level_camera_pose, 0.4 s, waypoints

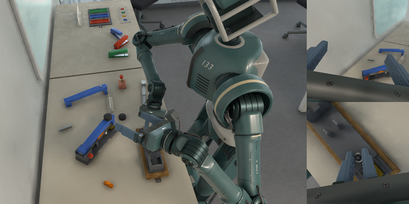R -21 998 847, -17 86 -49, -95 0 32, 16. L -61 638 590, -80 7 59, 57 38 73, 110. Base. Camera 1860, 0 69 73, 100 0 0
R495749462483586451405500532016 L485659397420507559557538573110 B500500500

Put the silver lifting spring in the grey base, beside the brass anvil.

R495752462483586451405500532000
